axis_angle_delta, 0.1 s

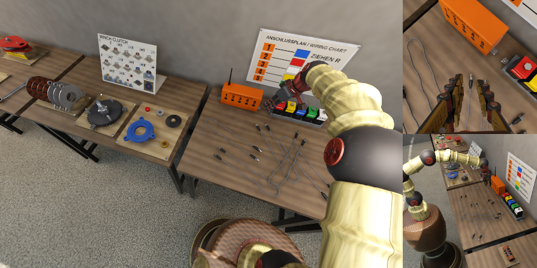R 691 114 218, 23 26 -94, 76 -65 0, 25. Base. Camera 42 218 866, 48 20 -85, 38 -93 0

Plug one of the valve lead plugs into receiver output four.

position: 0.0 -0.1 -2.0; rotation: -0.25 -0.97 0.07 0.1
base: 0.0 0.0 0.0
